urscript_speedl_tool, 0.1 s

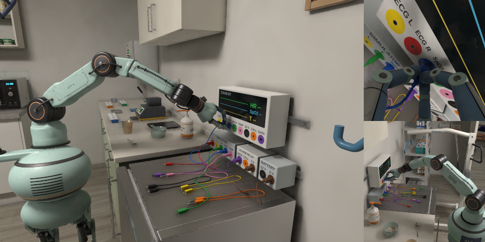R 192 264 1008, 77 56 32, 57 -38 -73, 6, tips 0 -15 146, 0 0 138, -14 9 146. Base. Camera 483, 0 24 97, 100 0 0

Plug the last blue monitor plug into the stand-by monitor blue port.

speedl(in_tool([0.007, 0.001, 0.012, 0.00, 0.00, 0.00]), a=5)
rq_move(255)
set_thumb([0.000, 0.010, -0.005])
set_index([-0.010, -0.004, -0.009])
set_middle([0.010, -0.005, -0.010])
set_base([0.000, 0.000, 0.00])
